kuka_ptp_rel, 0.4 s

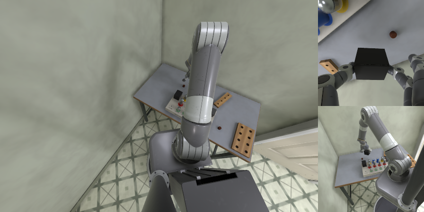R joints 14 43 -6 101 -42 28 -9, 624 -283 969, 15 -37 -92, 97 25 6, 64, tips 0 -45 175, 30 97 176, 0 42 178, -30 97 176. Torso joints 876. Camera 5 147 1727, 48 -8 -87, -16 -99 0

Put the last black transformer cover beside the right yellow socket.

PTP_REL {A1 -1.31, A2 -6.20, A3 -7.90, A4 10.50, A5 3.02, A6 1.11, A7 11.71}
GRIP(49.8)
